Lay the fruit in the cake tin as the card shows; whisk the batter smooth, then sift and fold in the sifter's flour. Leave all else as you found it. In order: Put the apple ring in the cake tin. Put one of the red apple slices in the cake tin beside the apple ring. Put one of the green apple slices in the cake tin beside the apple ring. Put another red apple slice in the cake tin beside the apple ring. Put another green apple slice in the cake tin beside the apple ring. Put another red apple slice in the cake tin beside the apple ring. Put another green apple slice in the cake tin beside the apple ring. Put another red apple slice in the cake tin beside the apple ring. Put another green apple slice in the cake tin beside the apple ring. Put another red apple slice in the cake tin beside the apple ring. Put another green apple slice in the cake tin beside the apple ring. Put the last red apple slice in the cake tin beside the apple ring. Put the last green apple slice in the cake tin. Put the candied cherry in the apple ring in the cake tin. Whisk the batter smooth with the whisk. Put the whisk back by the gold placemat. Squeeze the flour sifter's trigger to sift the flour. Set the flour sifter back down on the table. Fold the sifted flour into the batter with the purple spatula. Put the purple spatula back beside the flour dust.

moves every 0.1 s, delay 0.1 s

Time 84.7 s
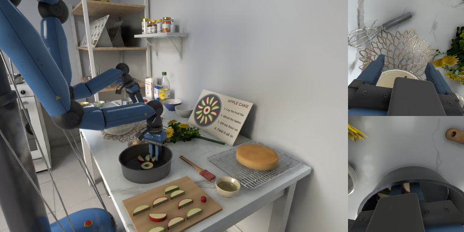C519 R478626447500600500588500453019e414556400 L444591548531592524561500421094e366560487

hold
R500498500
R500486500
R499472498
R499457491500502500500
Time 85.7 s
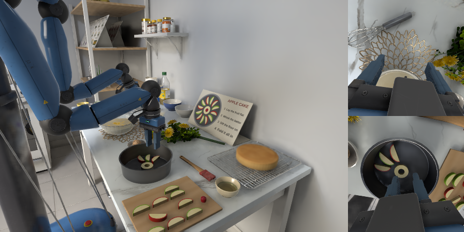C519 R477601428500600501581501442032e408558393 L444591548531592523561500421094e366560487

R497500435499515500500
R497500436499515500500
R497501436499514500500
R497502435499513500500
R497507436499512500500
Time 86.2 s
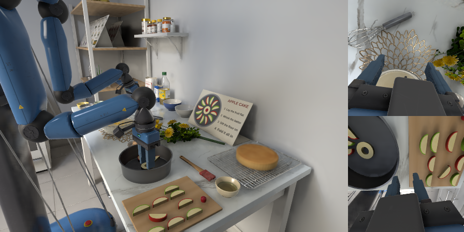C519 R475601394500600501563501422032e398560385 L444591548531592523561500421094e366560487

R497514441499510500500
R498521459499507500500
R499524479499504501500
R499516492
R500506498
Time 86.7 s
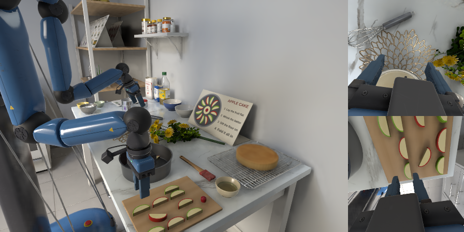C519 R474610372499600501552501414032e396560384 L444591548531592524561500421094e366560487

hold
hold
R500515499
R500530499500500499500
R500531500
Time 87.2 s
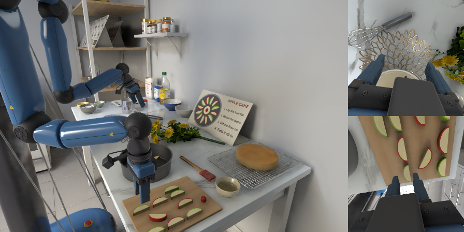C519 R474616372499600500552500414032e396560384 L444591548531592524561500421094e366560487

R500524500500500500497
R500514500
hold
R499500500500500499497
R499499500500500500497
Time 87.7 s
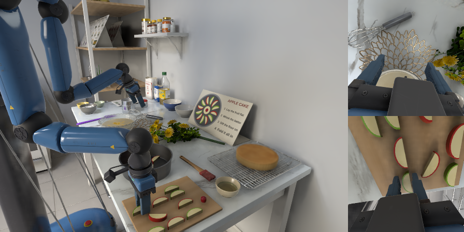C519 R474624372500600500552500414028e396560384 L444591548531592524561500421094e366560487

hold
R500500500500500500497
hold
R500500500500500500497
hold
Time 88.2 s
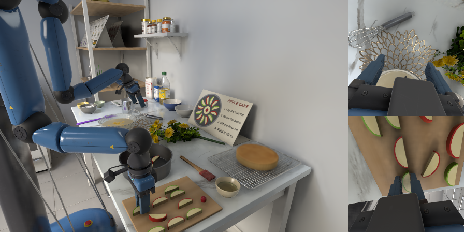C519 R474624372500600500552500414020e395560384 L444591548531592524561500421094e366560487

R500499500500500500497
hold
R500498500
R500488500500500500497
R500475502
R501461508
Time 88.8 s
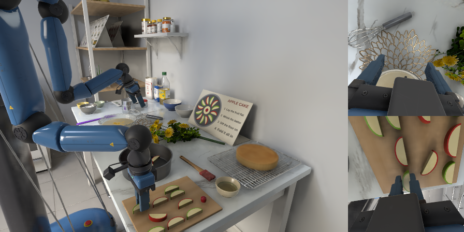C519 R474621372500600500552500414019e395560384 L445591548531592524561500421094e366560487

R502453518
R505460533
R508473546
R509486555
R509495559
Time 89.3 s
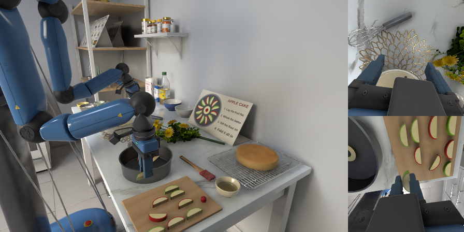C519 R477601388500600500552500414019e398560384 L444591548531592524561500421094e366560487

R509499559
R509500559501499500500
R509500560
R509501560
R510506559
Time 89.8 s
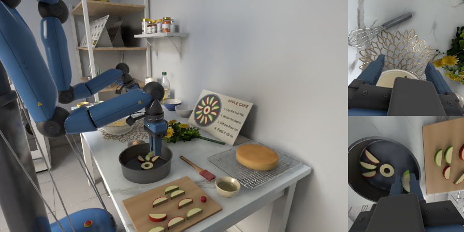C519 R482601420500600500552500415019e408559390 L444591548531592524561500421094e366560487

R509512555500499500500
R506517538
R503520520
R501514507
hold
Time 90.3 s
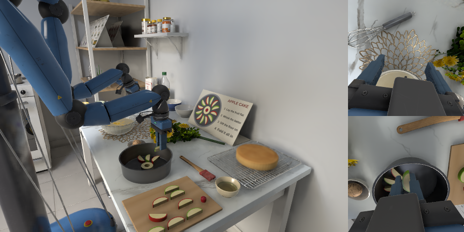C519 R485609440500600499553499415019e417556399 L445591548531592524561500421094e366560487

hold
hold
R500512501501500500500
R500524501
R499531500
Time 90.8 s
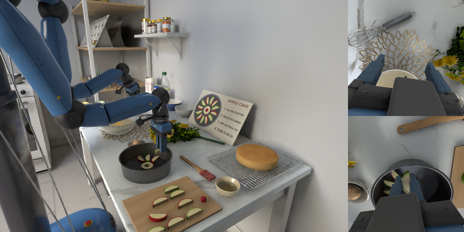C519 R485613440500600500553500415019e416556399 L444591548531592524561500421094e366560487

R500532500
R500524500
R500513501500500500504
R500506501
hold
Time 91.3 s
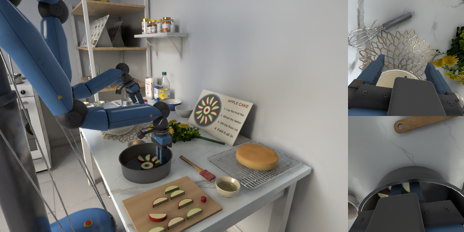C519 R485625440499600500553500415019e417555400 L444591548531592524561500421094e366560487

hold
R500498500
R500486500
R500472498
R500458491
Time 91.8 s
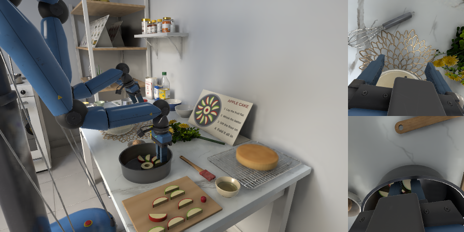C519 R485621441500600500553500415023e417556399 L445591548531592524561500421094e366560487

R500450480500500500509
R502459464
R503474449
R503487440
R504496437499501500500
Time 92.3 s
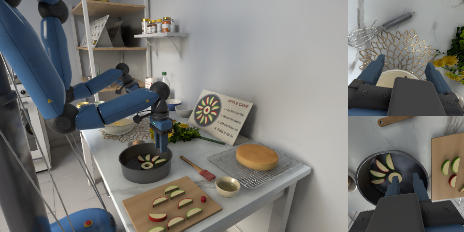C519 R486602423500600501553501415032e413557394 L444591548531592523561500421094e366560487

R504500436
R503502437
R503507438
R503514442
R502521459
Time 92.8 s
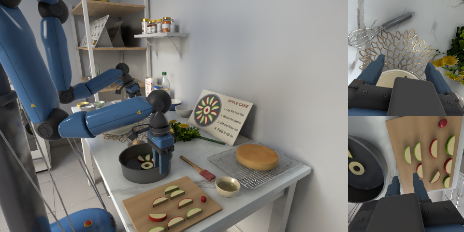C519 R488603389500600501552500415032e409559386 L444591548531592523561500421094e366560487

R501524479
R500517492
hold
hold
hold
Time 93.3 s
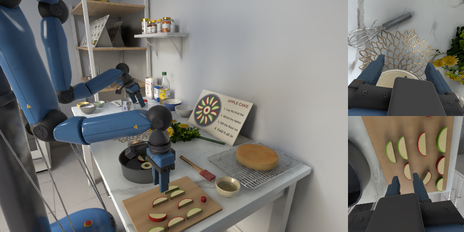C519 R488611380500600500552500415032e408559384 L444591548531592524561500421094e366560487

R501515500500501500500
R502530500
R501531500
R500525500500500500497
R499514500
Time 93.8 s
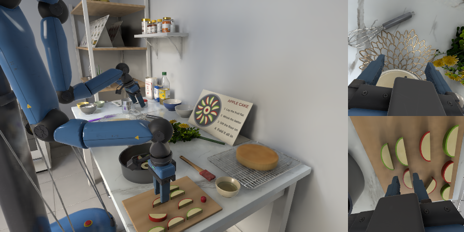C519 R488622380500600500552500414032e409559384 L445591548531592524561500421094e366560487

hold
hold
hold
R500500500500500500497
hold
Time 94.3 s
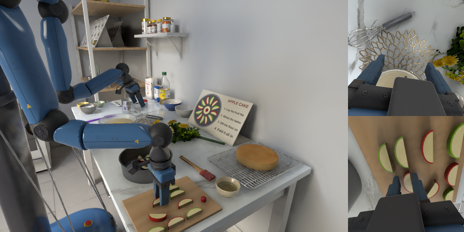C519 R488624380500600500552500414026e409559384 L444591548531592524561500421094e366560487

R500500500500500500497
hold
R500499500500500500497
hold
R500500500500500500497
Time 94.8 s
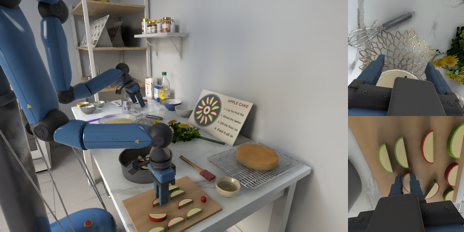C519 R488624380500600500552500414020e409559384 L444591548531592524561500421094e366560487

R500500500
hold
R500497500500500499497
R500485500
R500472502
R500457512500504501500
